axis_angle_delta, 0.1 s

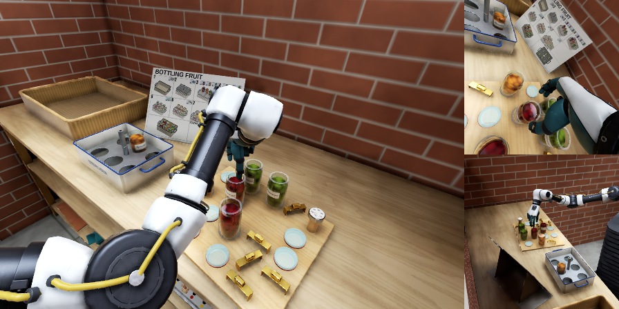R 510 -572 153, 0 0 -100, 95 30 0, 67, tips 15 6 124, 24 88 125, 7 88 125, -10 40 66, -22 39 59. Base. Camera 15 -603 525, 82 7 -56, 11 -99 4

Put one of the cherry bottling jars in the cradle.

position: -0.1 -0.3 -0.7; rotation: -0.79 0.50 -0.35 0.2; gripper: 6.7; thumb: 0.0 0.0 0.0; index: 0.0 0.0 0.0; middle: 0.0 0.0 0.0; ring: 0.0 0.0 0.0; little: 0.0 0.0 0.0
base: 0.0 0.0 0.0
